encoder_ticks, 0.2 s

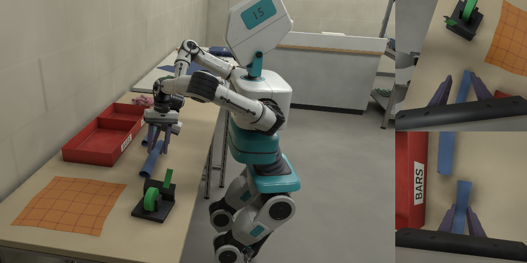R joints 118 7 -125 105 91 -59 16, 463 -35 43, 31 -6 -95, -93 19 -32, 31. L joints 122 23 -118 102 108 -79 -3, 453 128 125, 9 17 -98, 95 28 14, 54. Torso joints 293. Base. Camera 386 1333 770, -7 -91 -42, -100 5 5
3388,2132,624,3246,3089,1380,2225,31,3437,2305,704,3209,3282,1155,2009,54,293,0,0,2048

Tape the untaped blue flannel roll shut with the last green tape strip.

3412,2112,610,3285,3025,1381,2308,26,3474,2290,682,3225,3298,1138,2102,54,293,0,0,2048
